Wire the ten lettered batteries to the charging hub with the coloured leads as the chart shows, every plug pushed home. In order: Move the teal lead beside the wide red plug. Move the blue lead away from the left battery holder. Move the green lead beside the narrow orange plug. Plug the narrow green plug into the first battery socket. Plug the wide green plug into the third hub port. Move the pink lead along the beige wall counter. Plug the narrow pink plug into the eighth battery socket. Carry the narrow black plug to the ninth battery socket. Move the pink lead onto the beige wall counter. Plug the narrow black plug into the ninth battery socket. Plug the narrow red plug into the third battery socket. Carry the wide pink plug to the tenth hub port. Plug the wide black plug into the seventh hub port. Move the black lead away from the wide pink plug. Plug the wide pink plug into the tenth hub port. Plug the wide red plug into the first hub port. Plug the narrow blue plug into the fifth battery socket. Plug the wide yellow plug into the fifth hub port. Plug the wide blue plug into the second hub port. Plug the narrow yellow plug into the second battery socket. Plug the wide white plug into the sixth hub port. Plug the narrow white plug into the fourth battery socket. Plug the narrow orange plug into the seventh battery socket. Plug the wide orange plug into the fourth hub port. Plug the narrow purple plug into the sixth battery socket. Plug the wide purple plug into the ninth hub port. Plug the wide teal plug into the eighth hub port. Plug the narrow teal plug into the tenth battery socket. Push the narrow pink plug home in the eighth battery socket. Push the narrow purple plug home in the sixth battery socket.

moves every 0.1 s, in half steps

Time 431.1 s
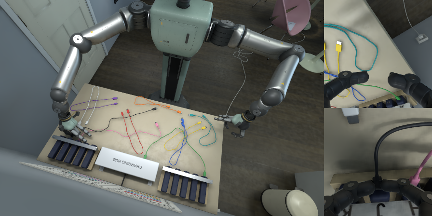C562 R376734322493592461597497477007t500487629i523603628m500511631r477604628e406637414 L614709325480597486557500418025t500523629i523397629m500480631r477397629e669626393

R500496488t500510494m500483491r500501499
R503496496t500500499m500499500r500501500
R502496498t500499500m500500501
R502496498498498498500m500501500
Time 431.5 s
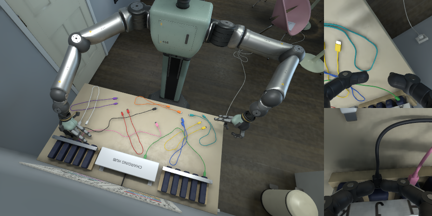C562 R376734321494591460597497478008t500486629i523603628m500511632r477603628e405636415 L614709324480597486557500418025t500523629i523397629m500480631r477397629e669626394

R503500505492496497500t500499500r500499501
R502502510486496496500t500498500m500502500r500498502
R502500514490496496500t500495500m500506500r500499501
R500500510t500496500i500500501m500505499
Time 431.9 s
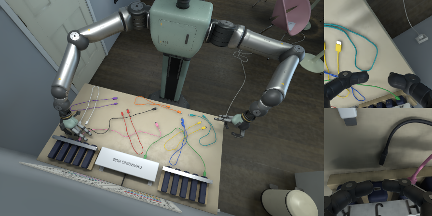C562 R377734322497589454598493481013t500483629i523603628m500514631r477602629e402637421 L614709325480597486557500418025t500523629i523397629m500480631r477397629e669626394

hold
Rt500499500i500499501
hold
R501498504
